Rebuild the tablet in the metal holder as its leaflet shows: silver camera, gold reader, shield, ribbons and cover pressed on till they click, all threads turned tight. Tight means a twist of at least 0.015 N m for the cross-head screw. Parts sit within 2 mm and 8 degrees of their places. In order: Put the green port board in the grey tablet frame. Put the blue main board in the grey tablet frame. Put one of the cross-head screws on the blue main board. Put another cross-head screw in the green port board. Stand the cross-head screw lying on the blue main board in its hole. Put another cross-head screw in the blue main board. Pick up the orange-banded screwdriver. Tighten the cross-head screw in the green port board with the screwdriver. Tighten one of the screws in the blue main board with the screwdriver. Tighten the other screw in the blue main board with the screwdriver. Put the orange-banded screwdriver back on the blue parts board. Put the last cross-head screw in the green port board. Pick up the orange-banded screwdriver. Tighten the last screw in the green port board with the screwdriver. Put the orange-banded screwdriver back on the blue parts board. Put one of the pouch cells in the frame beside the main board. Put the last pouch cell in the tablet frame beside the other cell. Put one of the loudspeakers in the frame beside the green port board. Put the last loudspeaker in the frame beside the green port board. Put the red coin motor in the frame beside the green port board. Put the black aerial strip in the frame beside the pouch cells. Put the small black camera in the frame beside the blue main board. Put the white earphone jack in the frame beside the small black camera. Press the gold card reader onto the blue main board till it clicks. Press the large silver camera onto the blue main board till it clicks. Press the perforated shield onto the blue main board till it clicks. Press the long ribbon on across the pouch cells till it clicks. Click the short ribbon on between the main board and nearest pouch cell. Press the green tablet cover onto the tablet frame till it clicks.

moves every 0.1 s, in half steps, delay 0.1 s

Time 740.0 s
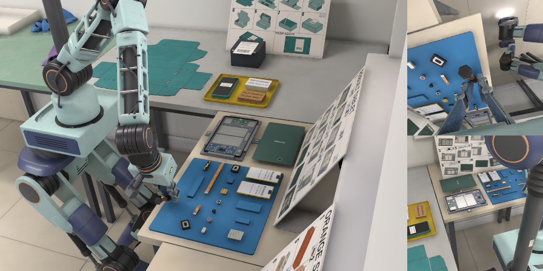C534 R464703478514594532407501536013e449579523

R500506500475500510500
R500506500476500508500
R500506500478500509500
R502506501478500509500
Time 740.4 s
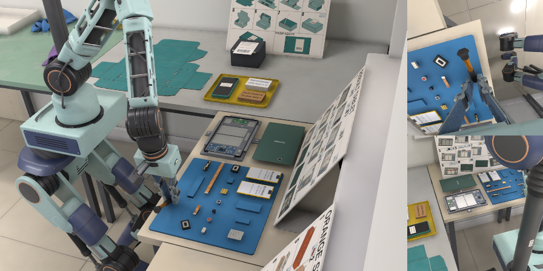C534 R464704478507599514407501536013e449576534

R502506501478500509500
R502506501478500509500
R500508500478500509500
R499508502478500509500
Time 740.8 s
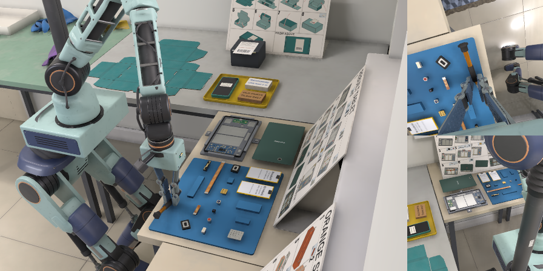C534 R465705478500600497407501536013e451576544

R499504502480500508500
R500504500499500502500
R500504500519500494500
R499502497528500489500
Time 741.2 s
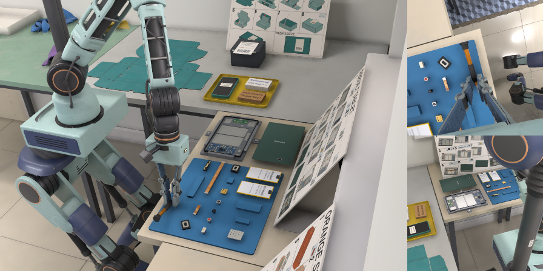C534 R465706479497600491407500536013e451576545

R499500497525500490500
R501500498514500494500
R500500500505500498510
hold
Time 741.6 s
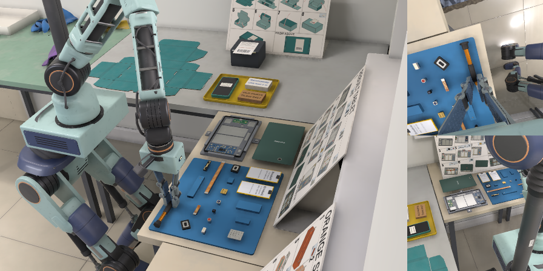C534 R464706478503600505407501536013e450576537

hold
hold
hold
hold
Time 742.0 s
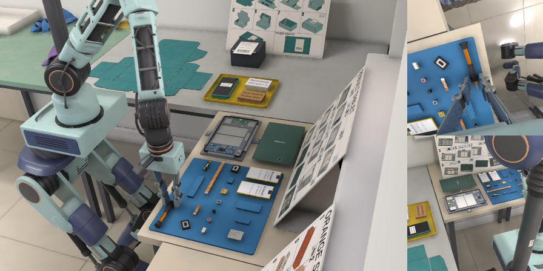C534 R464706478503600505407501536023e450576537

R501488498
R502474501498500499489
R509466513489500504500e491484551
R522466528478500509500e493484583
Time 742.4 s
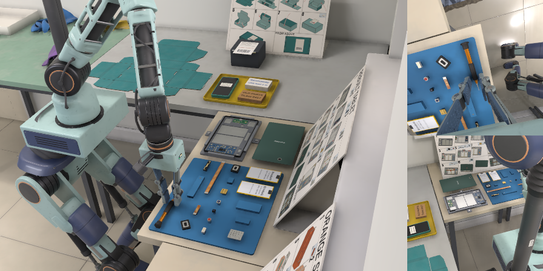C534 R465702478503600504407501536019e448574542

R539474548467500513500e486486602
R549486559462502515500e491500614
R554496566459502516500e512530635
R554504564461500517496
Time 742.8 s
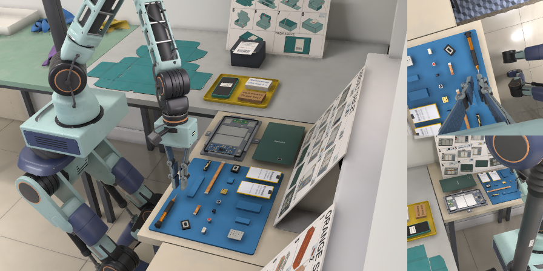C534 R474697490493598479407501537011e447574567

R544512555464500514500
R533520543471500510500
R521522526480500508500
R512520512489500504507
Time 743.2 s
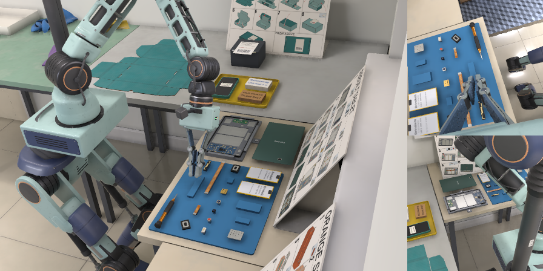C534 R483701501484588456407501536005e452590591

R505514504
R499506502500500500500
hold
R500500500
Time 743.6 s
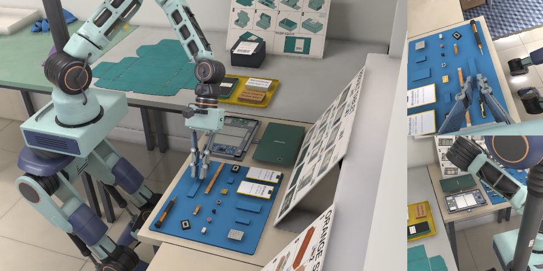C534 R483703502483587454407501537012e453592593

R500500500500500500500
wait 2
R502500501500500500496
R503500499
R501500498498500499500
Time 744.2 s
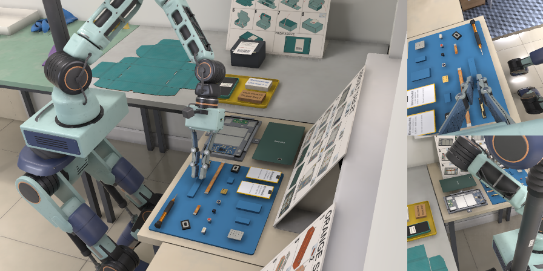C534 R484703502483587453407501537005e453592593

hold
hold
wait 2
R500502500500500500505
hold
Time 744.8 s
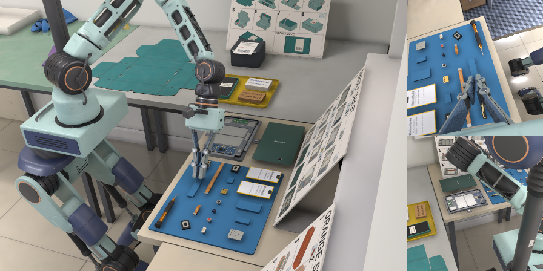C534 R484703502483586453407502537005e453592593

R500500500
hold
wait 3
R500500500500500500503
R500500500500500500503
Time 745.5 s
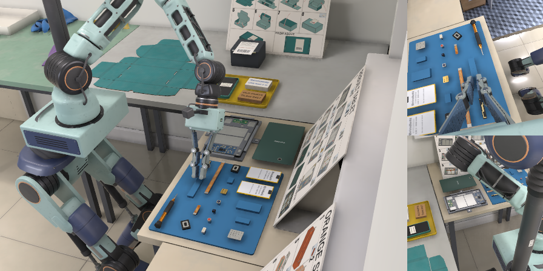C534 R484703502483586453407502537010e453592593

R500500500500500500503
R500500500500500500495
hold
hold
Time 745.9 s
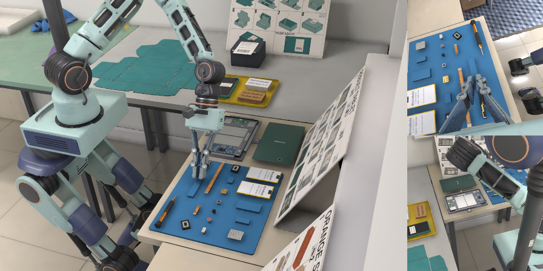C534 R484703502483586453407502537005e453592593

hold
hold
hold
R500500500500500500505
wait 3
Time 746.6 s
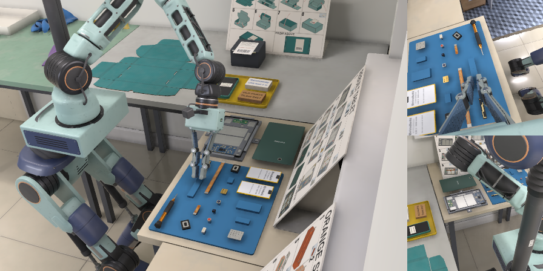C534 R484703502483586453407502537010e453592593

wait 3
R500500500500500500503
R500500500500500500503
R500500500500500500503
R500500500500500500495
hold
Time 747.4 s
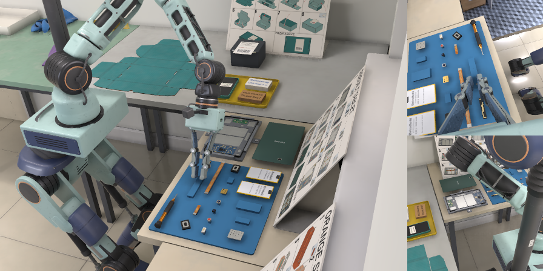C534 R484703502483586453407502537013e453592593

hold
hold
hold
hold
R500500500500500500505
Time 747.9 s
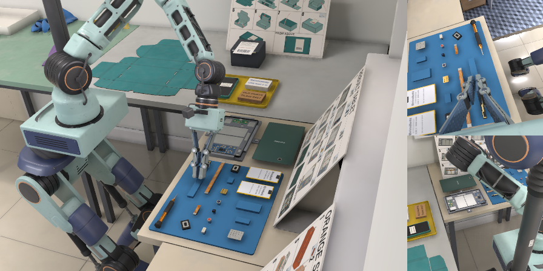C534 R484703502483586453407502537006e453592593

hold
hold
hold
R500500500500500500497
hold
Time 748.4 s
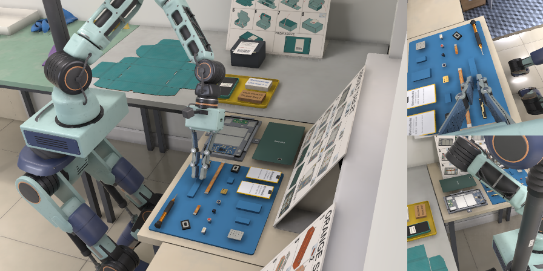C534 R484703502483586453407502537010e453592593

hold
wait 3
R500500500500500500505
hold
hold
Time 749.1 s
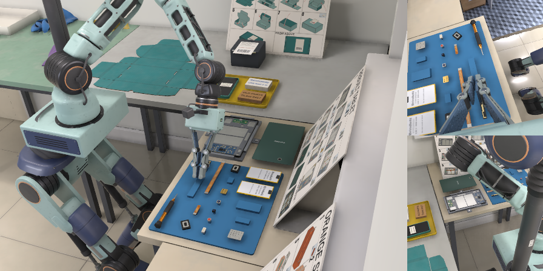C534 R484703502483586453407502537007e453592593

hold
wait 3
R500500500500500500503
R500500500500500500503
R500500500500500500503
